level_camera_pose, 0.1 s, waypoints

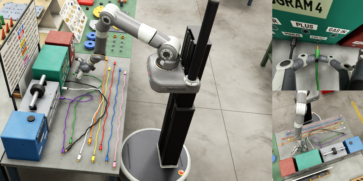R -307 1449 1720, -62 77 13, 4 -14 99, 7, tips 0 -17 158, 30 126 156, 0 12 162, -30 124 158. Base. Camera 1490, 6 67 74, 100 -9 0
R423862680438577513504486599007t500500500i500500500m500500500r500500500 B500500500

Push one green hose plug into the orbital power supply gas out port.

R422863680438577514505486599000t500517489i500499501m500472479
